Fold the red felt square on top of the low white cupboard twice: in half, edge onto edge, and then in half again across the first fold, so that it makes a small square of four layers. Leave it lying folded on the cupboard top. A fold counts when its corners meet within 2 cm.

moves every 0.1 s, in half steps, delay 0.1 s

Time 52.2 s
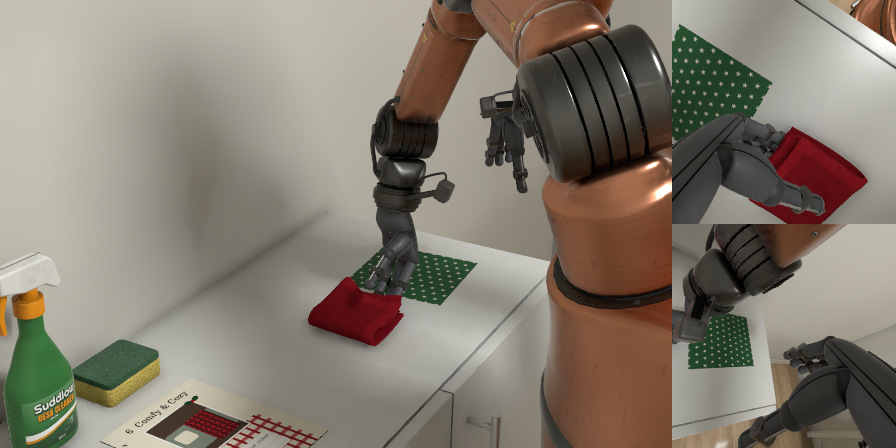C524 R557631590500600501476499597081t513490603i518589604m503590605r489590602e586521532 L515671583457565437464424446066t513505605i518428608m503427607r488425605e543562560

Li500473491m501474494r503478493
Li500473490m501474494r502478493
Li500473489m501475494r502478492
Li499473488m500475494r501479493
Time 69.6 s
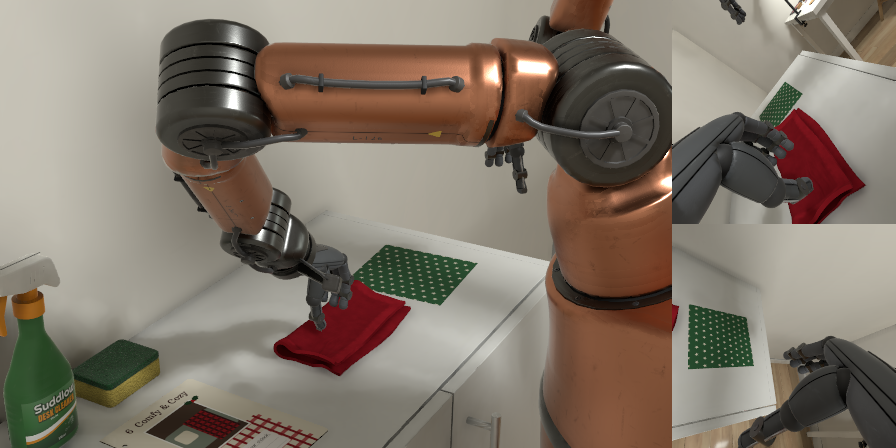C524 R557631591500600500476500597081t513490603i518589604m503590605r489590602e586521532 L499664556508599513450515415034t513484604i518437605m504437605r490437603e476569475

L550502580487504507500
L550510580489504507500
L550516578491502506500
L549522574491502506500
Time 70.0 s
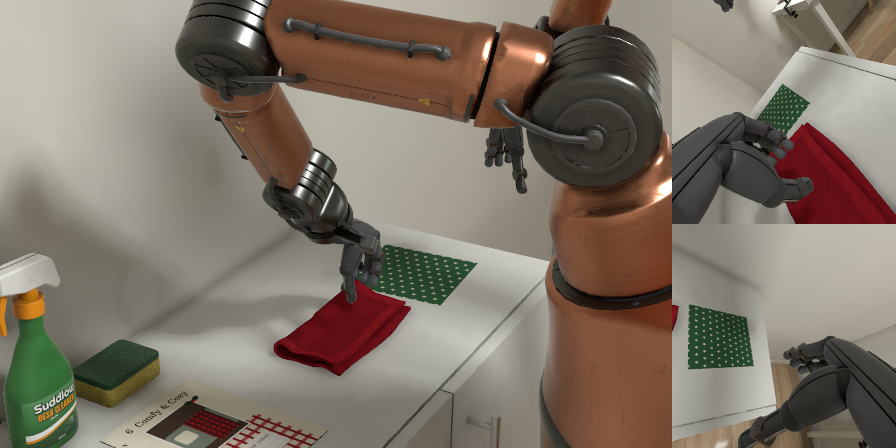C524 R557631591500600500476500597081t513490603i518589604m503590605r489590602e586521532 L509665574503600504448505415034t513484604i518437605m504437605r490437603e479562501

L543524566491502506500
L536526553493502506500
L526522539
L519518526497500503500
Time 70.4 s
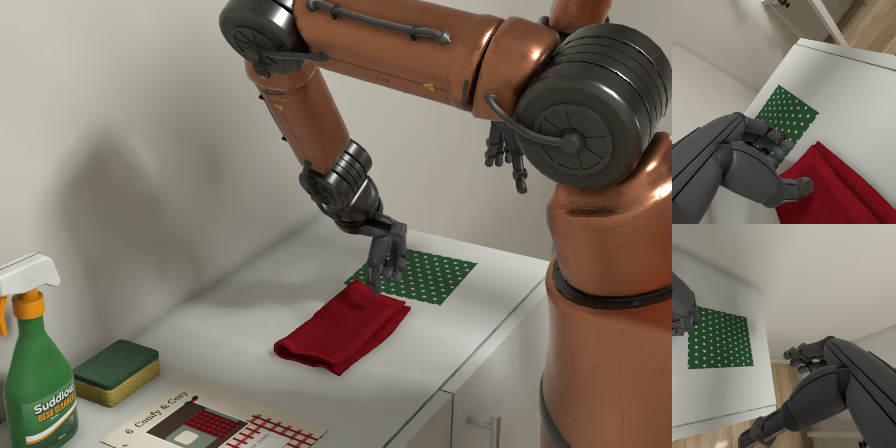C524 R557631591500600500476500597081t513490603i518589604m503590605r489590602e586521532 L517671587499600498446498416034t513484604i518437605m504437605r490437603e487563522

L509508512
L505502503
hold
hold
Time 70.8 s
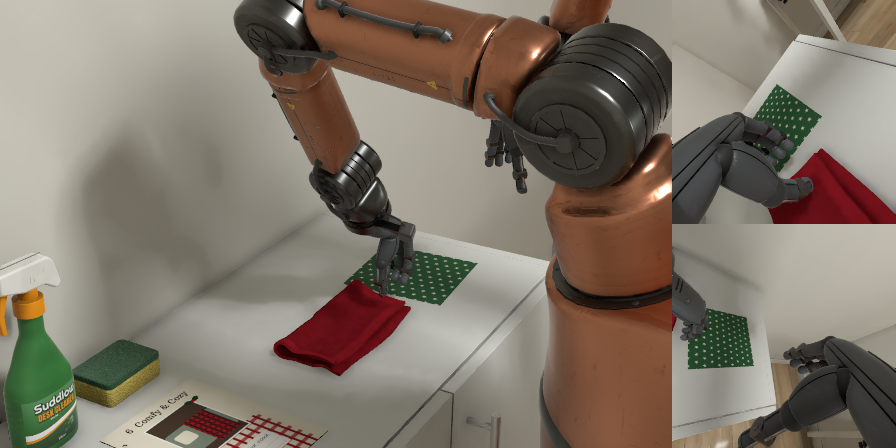C524 R557631591500600500476500597081t513490603i518589604m503590605r489590602e586521532 L519672590498600497446496416034t513484604i518437605m504437605r490437603e490564527

Lt500499500i500501500m500501500r500503500
L500504500503502497500t500494499i500503499m500502499
L500510500507502494500t500497500i500503500m500504500
L500510498509500494500t500493499i500504500m500502500
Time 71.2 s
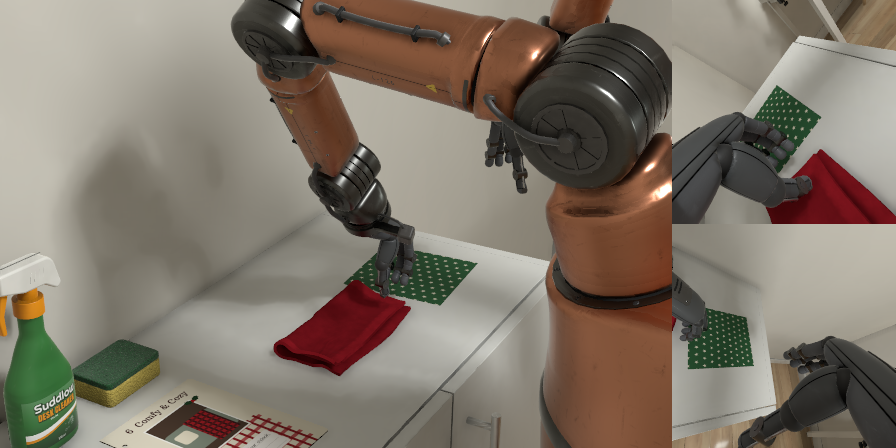C524 R557631591500600500476500597081t513490603i518589604m503590605r489590602e586521532 L519673590499600498446498416030t513481604i518439605m504438605r490440603e490566526

L500510498t500500501i500501500m500502500
L500510500t500494499i500503499m500502499
L502510501t500502500i500499500m500501500
L500510500t500502500
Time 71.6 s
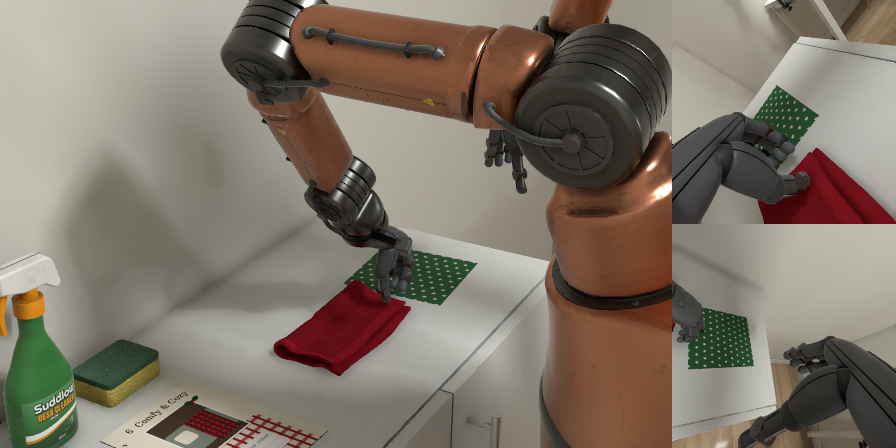C524 R557631591500600500476500597081t513490603i518589604m503590605r489590602e586521532 L519675590501600502446502416023t513477604i518442604m504441605r490440603e487571523

L500510500
hold
L500502500
hold
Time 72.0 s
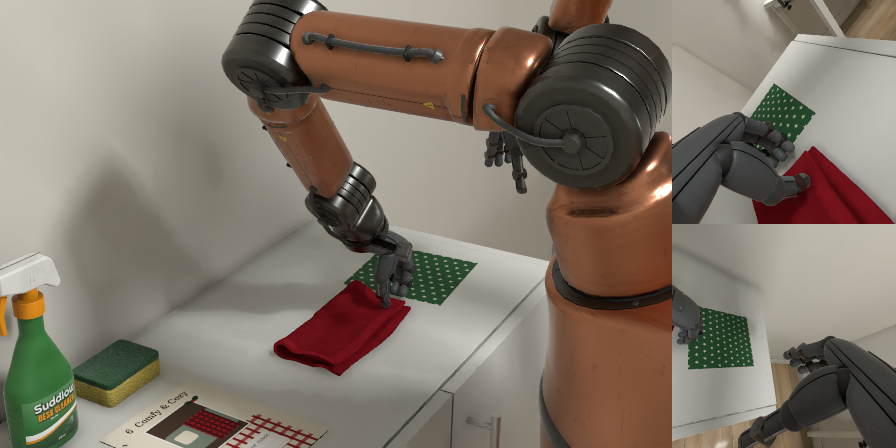C524 R557631591500600500476500597081t513490603i518589604m503590605r489590602e586521532 L519677590501600502446502416026t513480604i518441605m504441605r490440603e487573523

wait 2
Lt500496500i500504500m500505500r500506500
hold
Li500504500m500505500r500506500
Lt500497500i500504500m500505500r500506500
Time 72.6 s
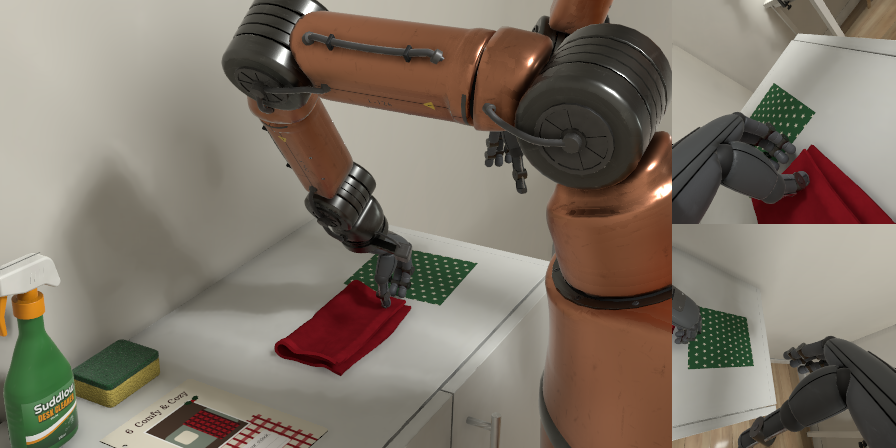C524 R557631591500600500476500597081t513490603i518589604m503590605r489590602e586521532 L519677590501600502446502416020t513477604i518444605m504445605r490445603e487573523

Lt500497500i500504500m500505500r500506500
Lt500497500i500504500m500505500r500506499
Lt500496500i500504500m500505500r500506499
Lt500496500i500504500m500505500r500506500
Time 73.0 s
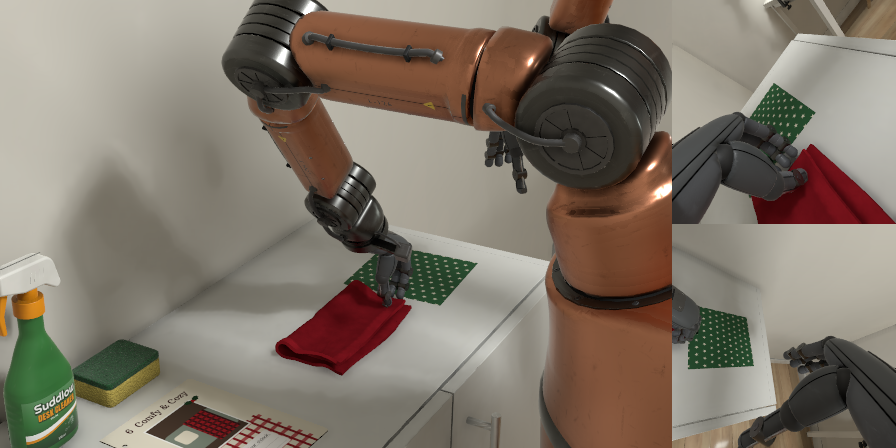C524 R557631591500600500476500597081t513490603i518589604m503590605r489590602e586521532 L519677590501600502446502416012t513474604i518448605m504451605r490452602e487573523

Lt500496500i500504500m500505500
Lt500496500i500504500m500505500r500505500
Lt500496500i500505500m500505500r500505500
Lt500495500i500505500m500505500
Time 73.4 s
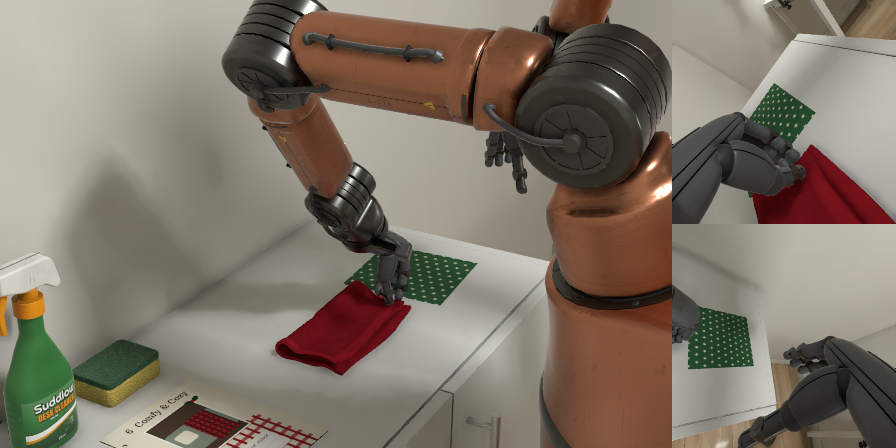C524 R557631591500600500476500597081t513490603i518589604m503590605r489590602e586521532 L519677590501600502446502416002t513470604i518453605m504457606r489459602e487573523

Lt500495500i500505500m500505500
Lt500494500i500505499m500504499
Lt500492499i500506498
Lt500492498i499503499m500504498
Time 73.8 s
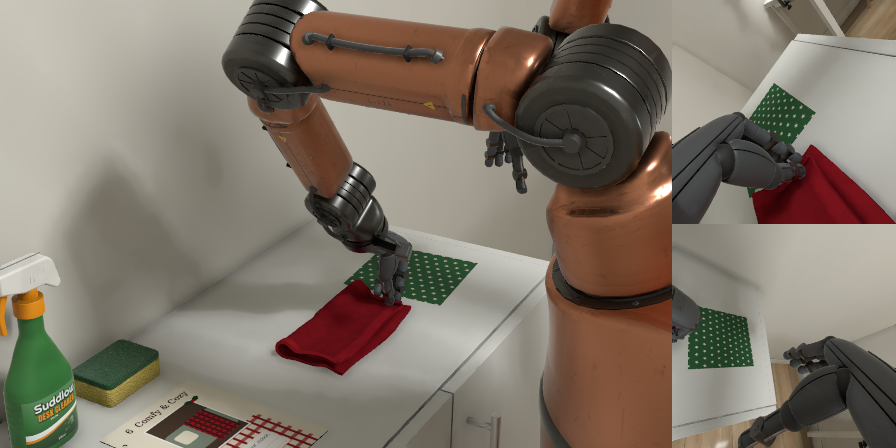C524 R557631591500600500476500597081t513490603i518589604m503590605r489590602e586521532 L519677590501600502446502416000t513469606i518457606m503459607r489461602e487573523

Lt501484494i499508497m500506497
Lt502477490i498512495m501508495
L500500498t502475489i498514494m502509495
L499500496
L499500496
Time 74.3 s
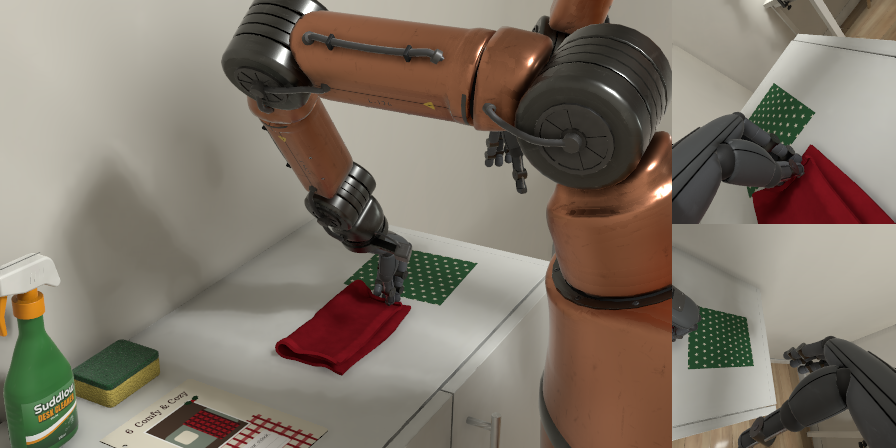C524 R557631591500600500476500597081t513490603i518589604m503590605r489590602e586521532 L519677589501600502446502416000t513466605i518458605m502461606r489461602e487573523

L497500497t503475489
L497500495
L497500495
L499500494
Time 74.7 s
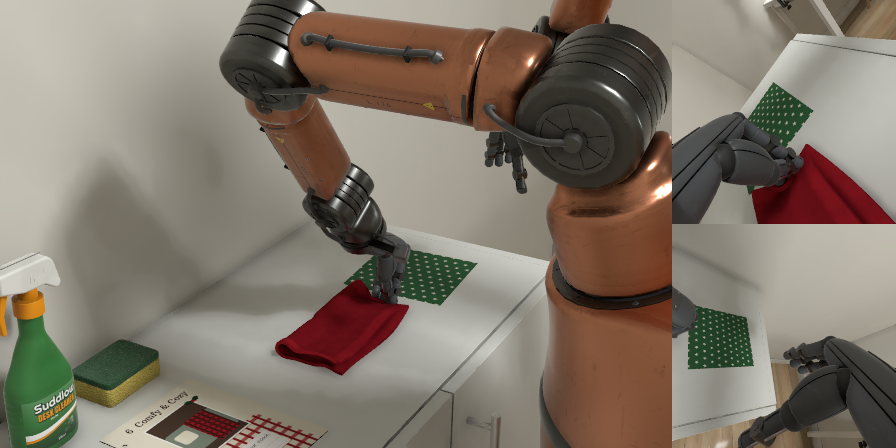C524 R557631591500600500476500597081t513490603i518589604m503590605r489590602e586521532 L518677589501600502446502416000t511461604i518463604m502460606r489461602e487573522

L499498496
L497498497
hold
hold
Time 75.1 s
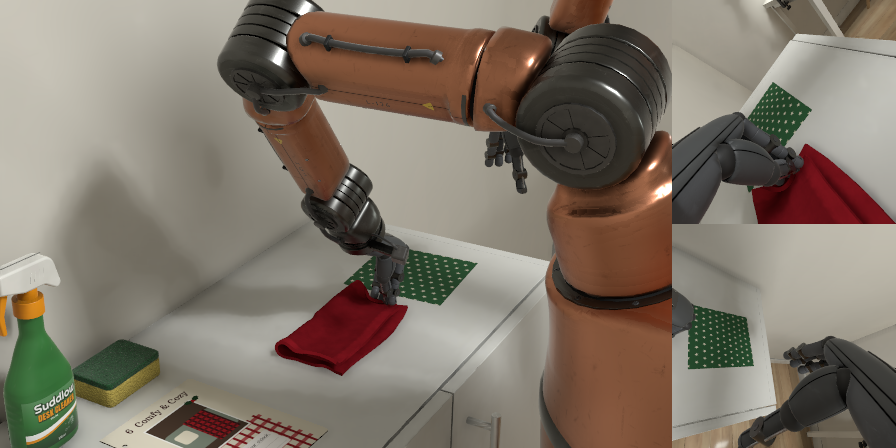C524 R557631591500600500476500597081t513490603i518589604m503590605r489590602e586521532 L518677588501600502446502416000t511461604i518463604m502460606r489461602e486573521

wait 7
L502498501t504484493i498506497m502505497r500498500
L503496503500500502500t503499498i500496501m501495499r500493500
L503496505t502516501i501480503m501481501r499480501
L506496507t502523501i501479501m500481499r499479500
L506496507t502523501i501482500m501484499r500485500
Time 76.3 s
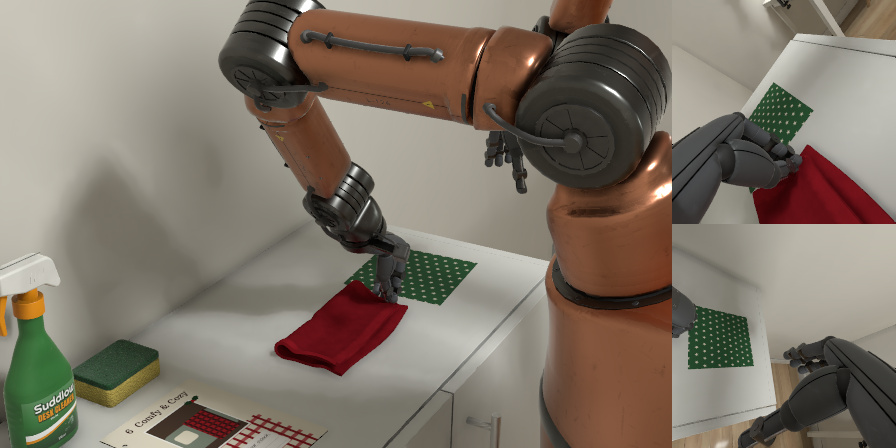C524 R557631591500600500476500597081t513490603i518589604m503590605r489590602e586521532 L518677588500600502446502416000t511463603i518456606m502454606r489454603e487572522

L506496507t500512500i499490499m501492499r501492499
Lt500504500
L502500501
hold
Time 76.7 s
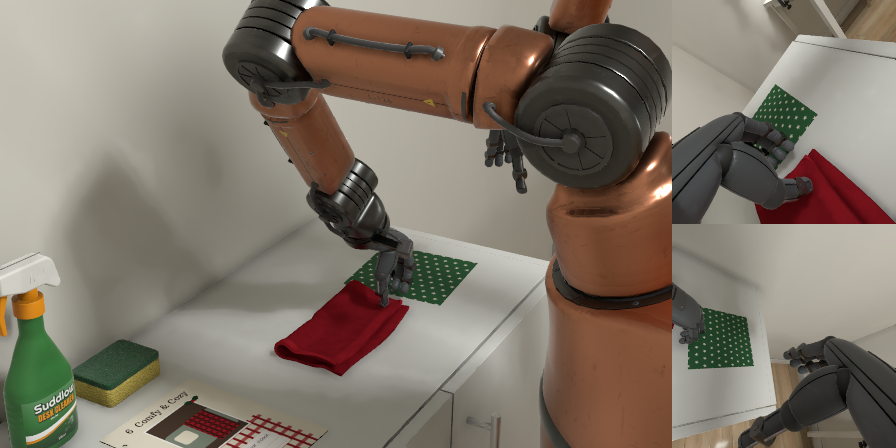C524 R557631591500600500476500597081t513490603i518589604m503590605r489590602e586521532 L519676590500600502446502416033t512484604i518438605m503438605r489438602e487571524

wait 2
L500500500t500499500i500501500m500501500r500503500
L498504500t500494499i500504499m500502499
L498508500500500498500t500497500i500503500m500503500
L498508500t501493499i500504499m500502499r500505500
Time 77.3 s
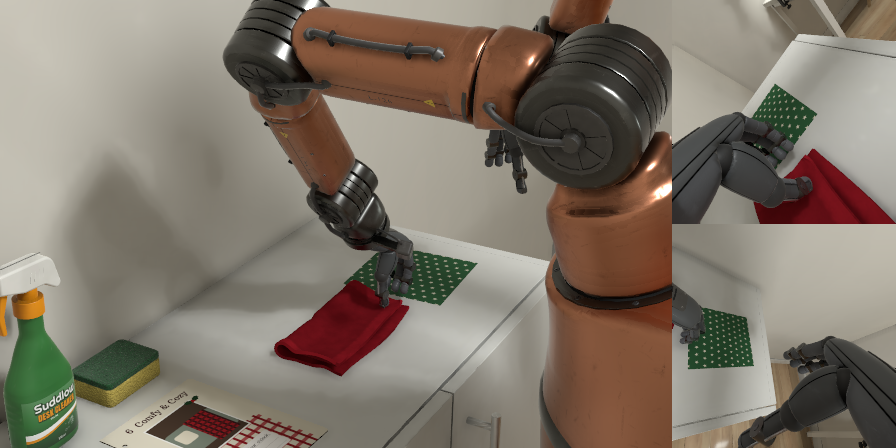C524 R557631591500600500476500597081t513490603i518589604m503590605r489590602e586521532 L519677590500600502446502416031t513482604i517439605m503439605r490439602e487572524

L498506500t500501500i500499500m500499500r500502500
Lt500493499i500504500m500502500r500504500
Lt500502501i500498501m500499501r500499500
Lt500495500i500503500m500502500r500502500
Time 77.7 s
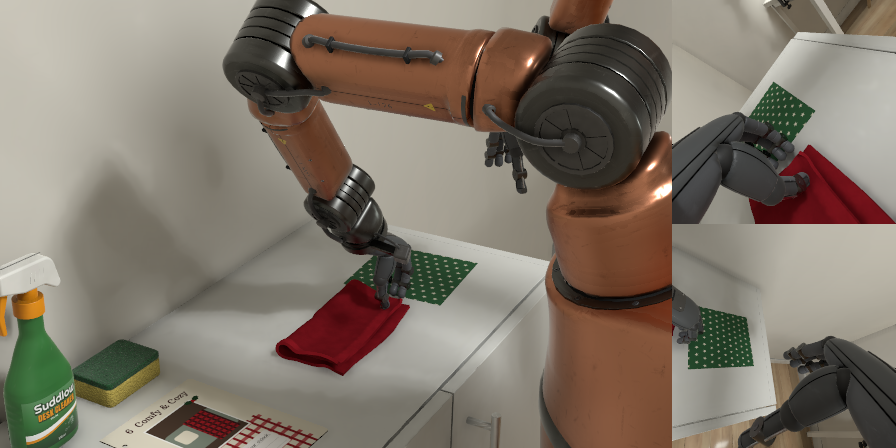C524 R557631591500600500476500597081t513490603i518589604m503590605r489590602e586521532 L519678590501600502446502416025t513478604i517441605m503440605r490443602e487574523

Lt500504501i500499500m500501500r500497500
Lt500504501m500501500
Lt500506500
Lt500498500i500503500m500503500r500504500
Lt500495500i500505500m500505500r500505500
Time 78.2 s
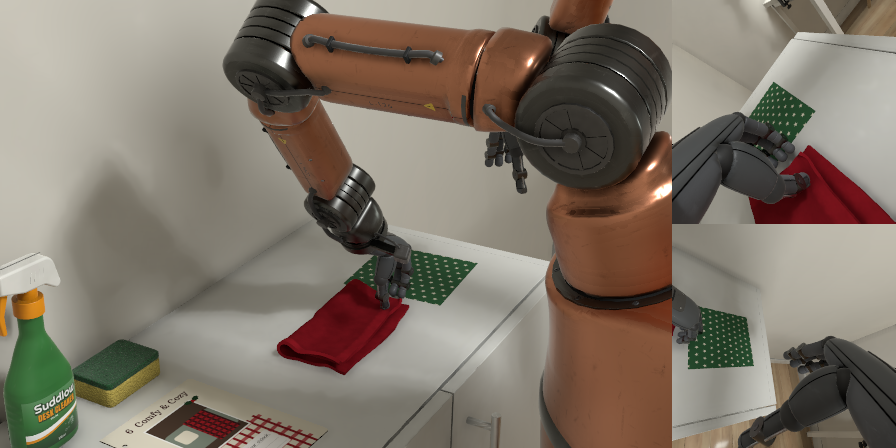C524 R557631591500600500476500597081t513490603i518589604m503590605r489590602e586521532 L519678590501600502446502416026t513480605i517441605m503441605r490441602e487574523

Lt500495500m500505500r500505500
Lt500495500i500505500m500505500r500505500
Lt500496500i500505500m500505500r500505500
Lt500496500i500505500m500505500r500505500
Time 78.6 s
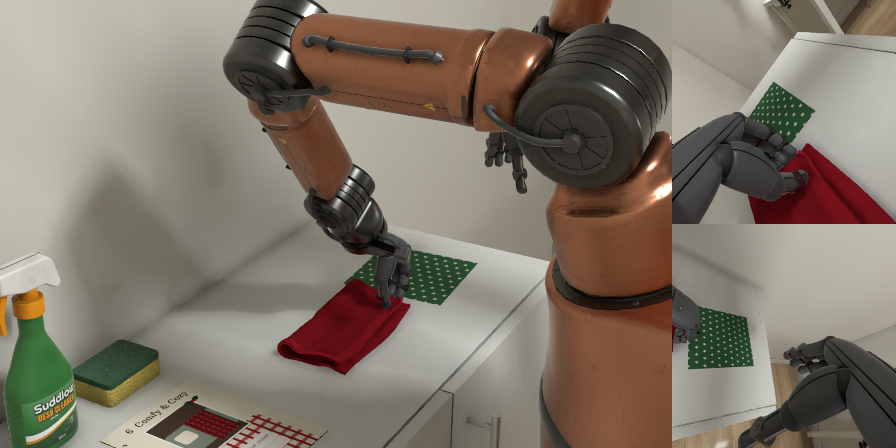C524 R557631591500600500476500597081t513490603i518589604m503590605r489590602e586521532 L519678590501600501446502416016t513475605i517447605m503447605r490447602e487574523

Lt500495500i500505500m500505500r500505500
Lt500495500i500505500m500505500r500505500
Lt500494500i500506500m500505500r500505500
Lt500494500i500506500m500505500r500505500
